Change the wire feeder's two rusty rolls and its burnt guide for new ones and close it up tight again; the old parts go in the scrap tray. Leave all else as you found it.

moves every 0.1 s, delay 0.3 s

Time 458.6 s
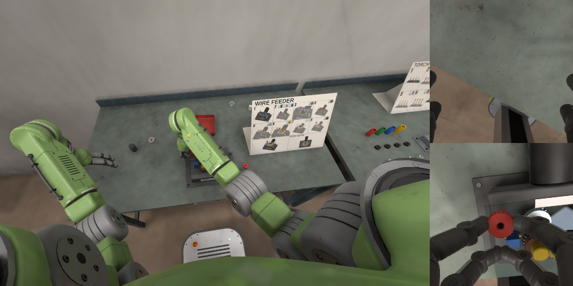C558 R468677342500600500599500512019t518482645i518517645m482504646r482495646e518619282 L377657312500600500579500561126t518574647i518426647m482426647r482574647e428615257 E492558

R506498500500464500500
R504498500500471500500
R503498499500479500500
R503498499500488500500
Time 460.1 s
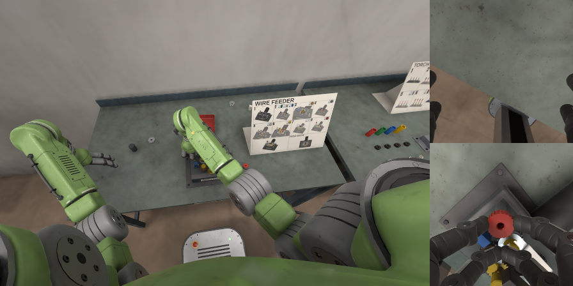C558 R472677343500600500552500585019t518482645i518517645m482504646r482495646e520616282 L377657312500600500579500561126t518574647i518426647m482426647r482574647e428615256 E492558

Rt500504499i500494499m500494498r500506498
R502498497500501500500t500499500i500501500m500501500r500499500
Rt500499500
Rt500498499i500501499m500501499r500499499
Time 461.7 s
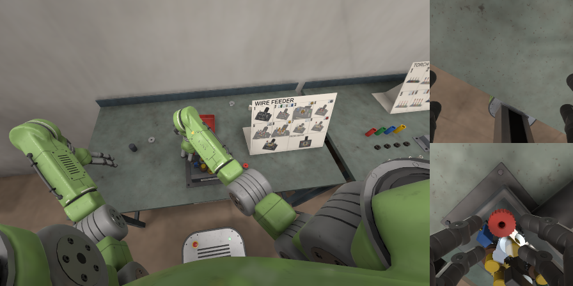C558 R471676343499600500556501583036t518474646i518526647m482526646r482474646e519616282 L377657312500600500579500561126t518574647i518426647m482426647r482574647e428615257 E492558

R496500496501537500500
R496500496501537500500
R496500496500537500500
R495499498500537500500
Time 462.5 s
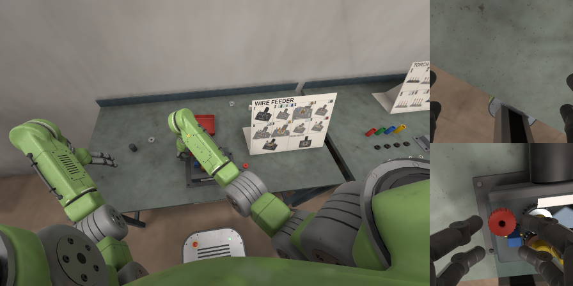C558 R468676341500600501600500497036t518474647i518526647m482526646r482474646e518620282 L377657312500600500579500561126t518574647i518426647m482426647r482574647e428615257 E492558

R497499502500536500500
R497500503500537500500
R497499503500537500500
R497499503500537500500
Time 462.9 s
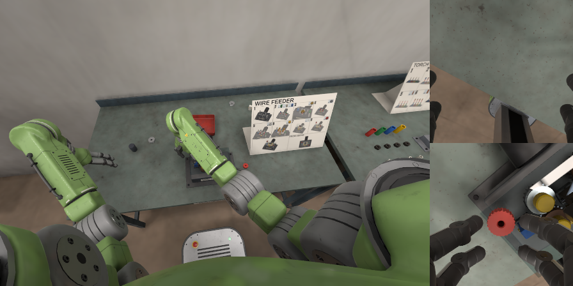C558 R466676342500600501584500445036t518474647i518526647m482526646r482474646e516621284 L377657312500600500579500561126t518574647i518426647m482426647r482574647e428615257 E492558

R498499504500537500500
R499499505501537500500
R500499505501537500500
R501499505500537500500
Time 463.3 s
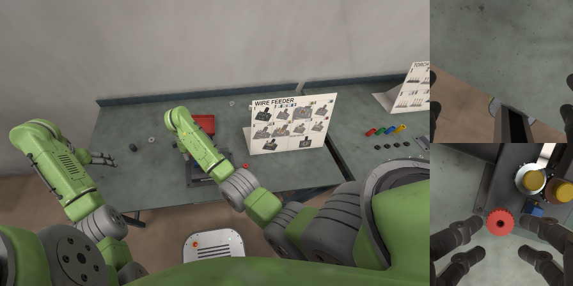C558 R464677344501600500542500409036t518474647i518526647m482526646r482474646e514622285 L377657312500600500579500561126t518574647i518426647m482426647r482574647e428615257 E492558

R502499505500537500500
R502499505500537500500
R503500504500537500500
R504500504500537501500
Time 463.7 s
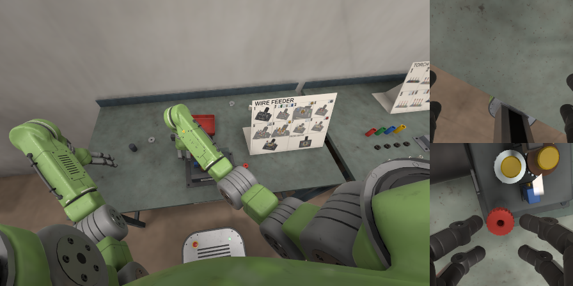C558 R464676346501600500487500401036t518474647i518526647m482526646r482474646e513623288 L377657312500600500579500561126t518574647i518426647m482426647r482574647e428615257 E492558

R505500504501537501500
R506499504501537500500
R506500502500537500500
R506500501500536500500
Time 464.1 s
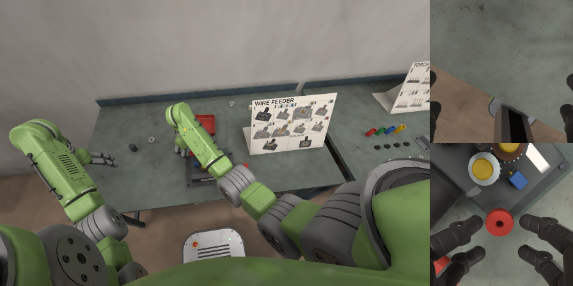C558 R465677348501600500436500423036t518474647i518526647m482526646r482474646e513624289 L377657312500600500579500561126t518574647i518426647m482426647r482574647e428615257 E492558

R507500501500536500500
R507498501500537500500
R506498500500537500500
R506498499500537500500
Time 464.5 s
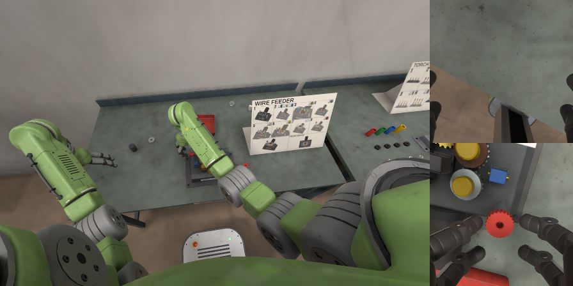C558 R467677350501600500405501468036t518474647i518526647m482526646r482474646e514626289 L377657312500600500579500561126t518574647i518426647m482426647r482574647e428615257 E492558

R507499498500537500500
R507500497500537500500
R506500496500537500500
R506499495500537500500
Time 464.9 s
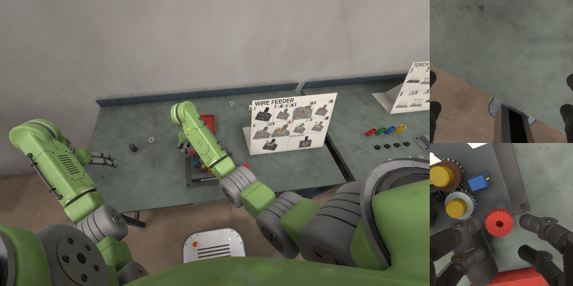C558 R469676350501600499403501523036t518474647i518526647m482526646r482474646e515627289 L377657312500600500579500561126t518574647i518426647m482426647r482574647e428615257 E492558

R505499494500537500500
R505500494500537500500
R504499494500537500500
R504499495500534500500
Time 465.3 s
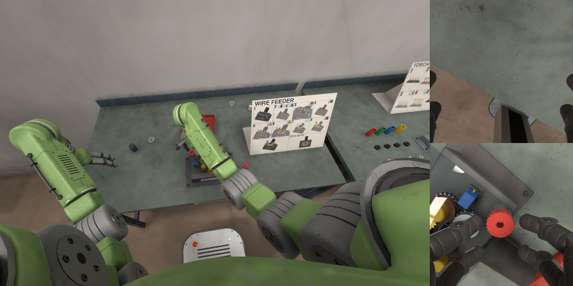C558 R471676348500600499430501571036t518474647i518526647m482526646r482474646e516629288 L377657312500600500579500561126t518574647i518426647m482426647r482574647e428615257 E492558

R503499496500526500500
R502499497500518500500
R501499498
R501499499500502500500
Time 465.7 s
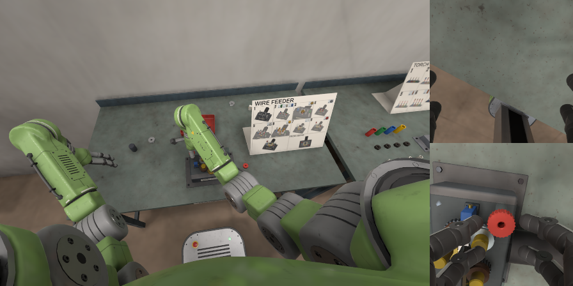C558 R472676346500600499475501597036t518474647i518526647m482526646r482474646e517631287 L377657312500600500579500561126t518574647i518426647m482426647r482574647e428615257 E492558

R501499499
hold
Rt500504500i500495500m500496500r500504500
Rt500505500m500495500r500505500
R501500498t500505500i500495500
Rt500505500i500495500m500495500r500505500
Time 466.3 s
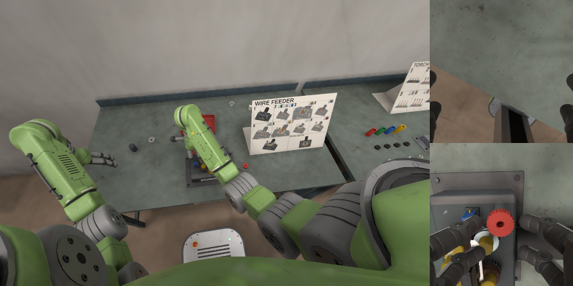C558 R472676346500600499486501599036t518474647i518526647m482526646r482474646e517632286 L377657312500600500579500561126t518574647i518426647m482426647r482574647e428615257 E492558

Rt500505500i500495500m500495500r500505500
Rt500502500i500499500m500495500r500505500
Rt500499499m500495500r500505500
Rm500495500r500505500
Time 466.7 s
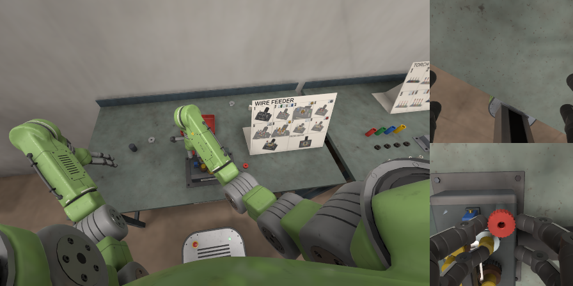C558 R472676346500600499486501599025t518480647i518521647m482520646r482479646e517632286 L377657312500600500579500561126t518574647i518426647m482426647r482574647e428615257 E492558

Rm500495500r500505500
Rt500499500m500495500r500505500
Rm500495500r500505500
R501499499m500495500r500505500
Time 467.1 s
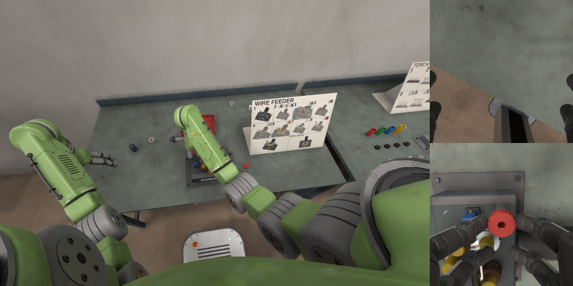C558 R472676346500600499486501599025t518480646i518521647m482514647r482485647e517632286 L377657312500600500579500561126t518574647i518426647m482426647r482574647e428615257 E492558

Rm500495500r500505500
Rt500502499i500494498m500496498r500504498
Rt500517494i500474489m500477487r500523487
Rt500529485i500458474m500462471r500538471
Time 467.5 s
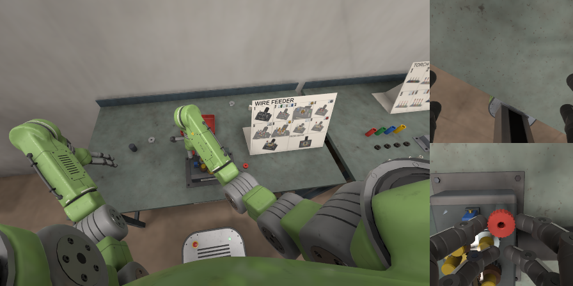C558 R472676346500600499486501599026t518479646i518521647m482509647r482491647e517632286 L377657312500600500579500561126t518574647i518426647m482426647r482574647e428615257 E492558

Rt500534481i500452466m500457463r500543463
hold
Rt500533481
Ri500452467
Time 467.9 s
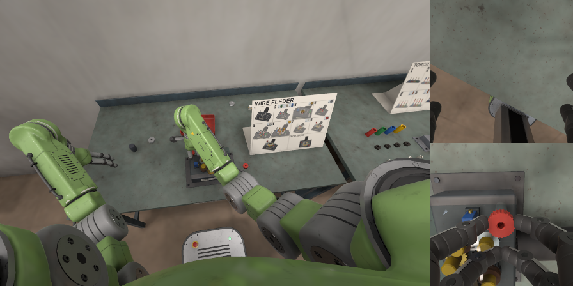C558 R472676346500600499486501599020t518482645i518518646m482505645r482495645e517632286 L377657312500600500579500561126t518574647i518426647m482426647r482574647e428615257 E492558

hold
R502499500500497500500
R501499501500490500500
R501499502500481501500
R501499503500472501500
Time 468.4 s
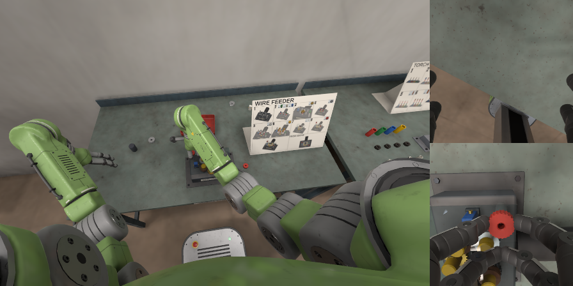C558 R472676346500600499486501599019t519483645i518518646m482504645r482495645e518632286 L377657312500600500579500561126t518574647i518426647m482426647r482574647e428615257 E492558

R500498504501465500500
R499499504501463500500
R498499504500463500500
R497499503500463500500
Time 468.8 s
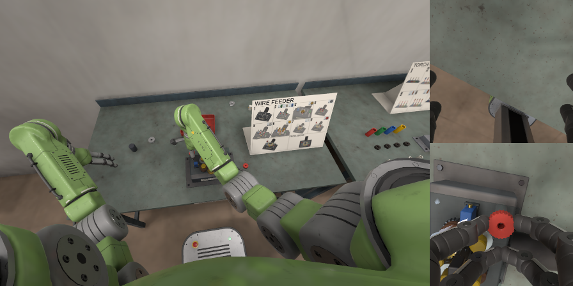C558 R472677347500600499460501592019t519483645i518517646m482504645r482495645e517631287 L377657312500600500579500561126t518574647i518426647m482426647r482574647e428615257 E492558

R496499503500463500500 L502499499
R496498503500463500500
R496499502500463501500
R496499501500463501500
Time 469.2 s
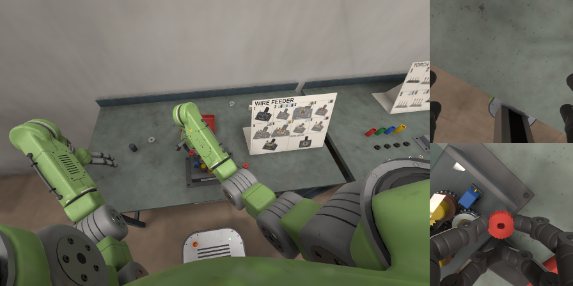C558 R471677349500600499418501557019t519483645i518517646m482504645r482495645e516629289 L377657312500600500579500561126t518574647i518426647m482426647r482574647e428615257 E492558

R496499500500463500500
R495499500501463500500
R495499499501463501500
R495499498500463501500
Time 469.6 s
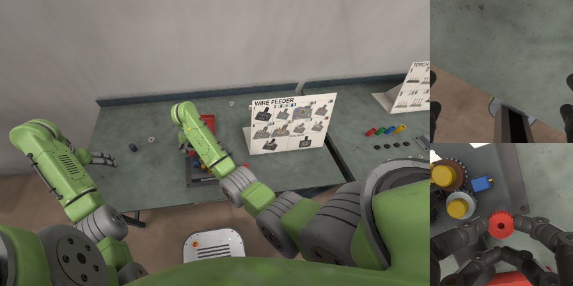C558 R469677350500600499400500505019t519483645i518517646m482504645r482495645e515627290 L377657312500600500579500561126t518574647i518426647m482426647r482574647e428615257 E492558

R495499497500463500500e497492500
R496499497500463500500
R496499496500463500500
R496499495500463501500
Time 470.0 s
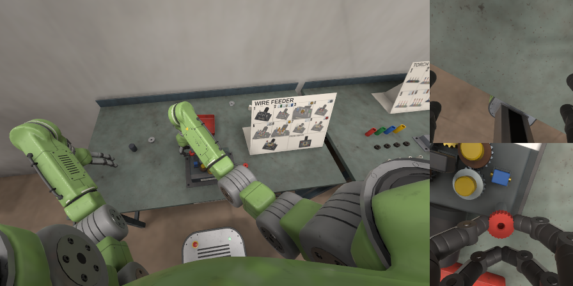C558 R466677350501600499413500451019t519483645i518517646m482504645r482495645e513626290 L377657312500600500579500561126t518574647i518426647m482426647r482574647e427615257 E492558

R497498495500463501500
R498498494500462500500
R498498493501462500500
R499498493500463501500
